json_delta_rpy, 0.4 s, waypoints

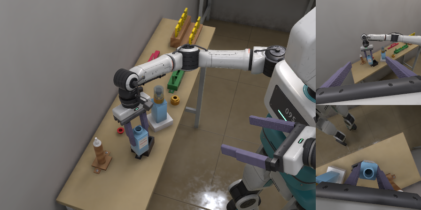R 565 -211 126, -7 17 -98, 92 39 0, 49. L 356 64 411, 52 -76 -39, -85 -52 -11, 128. Camera 701 483 1088, -19 -64 -75, -95 30 -1

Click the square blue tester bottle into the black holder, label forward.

{"right": {"position": {"x": -19.6, "y": -38.7, "z": -4.7}, "rotation": {"roll": -0.3, "pitch": 0.2, "yaw": 30.0}, "grip": 0.32}, "left": {"position": {"x": -0.1, "y": 0.2, "z": 0.1}, "rotation": {"roll": 0.0, "pitch": 0.0, "yaw": 0.1}}}
